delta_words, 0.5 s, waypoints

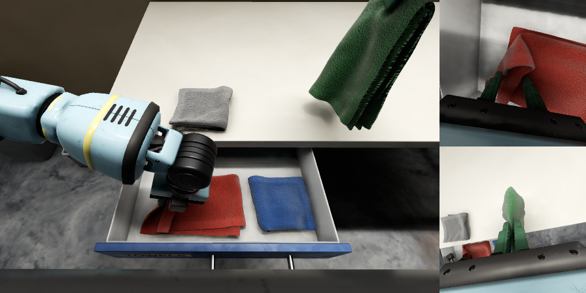R 277 138 365, -1 93 37, 100 0 1, 8. L -113 489 169, -34 94 0, 94 34 -1, 42. Base. Head 0 56. Camera 1201, 0 83 56, 100 0 0

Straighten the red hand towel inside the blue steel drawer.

R right 0 close 4 L left 8 down 2 close 17 B500500500 E500500
